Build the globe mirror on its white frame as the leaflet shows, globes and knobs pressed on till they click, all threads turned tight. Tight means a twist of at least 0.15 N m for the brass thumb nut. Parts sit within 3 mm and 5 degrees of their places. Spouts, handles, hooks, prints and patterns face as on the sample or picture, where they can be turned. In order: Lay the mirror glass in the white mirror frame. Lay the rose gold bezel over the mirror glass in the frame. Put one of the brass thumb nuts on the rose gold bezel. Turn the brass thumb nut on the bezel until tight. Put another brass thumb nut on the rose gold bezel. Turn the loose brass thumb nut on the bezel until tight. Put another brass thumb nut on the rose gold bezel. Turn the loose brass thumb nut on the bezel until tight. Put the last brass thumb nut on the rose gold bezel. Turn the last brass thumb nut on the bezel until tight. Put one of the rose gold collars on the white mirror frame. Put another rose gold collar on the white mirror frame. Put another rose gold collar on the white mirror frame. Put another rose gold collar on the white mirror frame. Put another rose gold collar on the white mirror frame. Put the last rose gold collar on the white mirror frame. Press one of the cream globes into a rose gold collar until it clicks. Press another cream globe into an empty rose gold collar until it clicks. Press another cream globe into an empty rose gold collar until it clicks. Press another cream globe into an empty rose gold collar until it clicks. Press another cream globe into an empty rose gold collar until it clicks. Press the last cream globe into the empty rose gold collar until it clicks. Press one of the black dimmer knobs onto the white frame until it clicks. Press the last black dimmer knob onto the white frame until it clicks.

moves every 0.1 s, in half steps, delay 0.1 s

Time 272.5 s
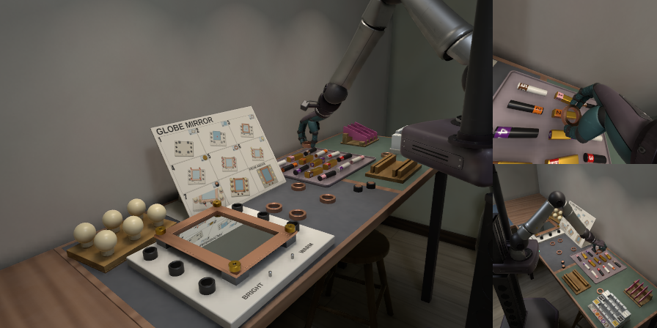C518 R553584569496600509453490588040t515518624i524573625m506573625r490543556l478541551e605460508

R450496365500482500500e488482466
R450496365500482500500e479484462
R450496363500482500500
R450496365498482500500
R448498365496482499500
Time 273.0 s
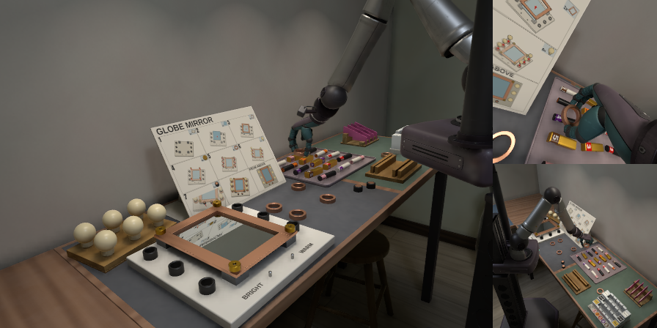C518 R542583541494599509442489581040t515518624i524573625m506573625r490543556l478541551e601456500

R450500365497482497500
R448500365495480497500
R448498365495480497500
R448500365495482497500
R450500365495482497500
